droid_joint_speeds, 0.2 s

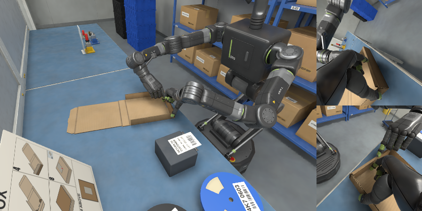R joints 91 9 -73 36 -70 98 108, 579 -65 823, -24 -11 -97, -26 96 -4, 49, tips 14 3 124, 14 91 125, 6 43 74, -10 40 66, -22 39 59. L joints 69 24 -40 76 92 -85 -77, 576 65 841, 24 -26 -93, 35 92 -17, 62, tips 15 5 124, 16 -101 125, 6 -43 72, -10 -40 65, -22 -39 59. Torso joints 179. Base. Camera 949 630 1386, -37 -69 -62, -89 46 2

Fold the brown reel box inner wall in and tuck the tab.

[-0.01, 0.06, 0.00, 0.15, 0.00, -0.03, 0.09, 0.47, 0.000, 0.000, 0.000, 0.000, 0.000, 0.000, 0.000, 0.000, 0.000, 0.000, 0.000, 0.000, 0.000, 0.000, 0.000, 0.00, 0.00, 0.00, 0.01, 0.00, 0.00, 0.00, 0.39, 0.000, 0.000, 0.000, 0.000, 0.000, 0.000, 0.000, 0.000, 0.000, 0.000, 0.000, 0.000, 0.000, 0.000, 0.000, 0.001, 0.000, 0.000, 0.00]
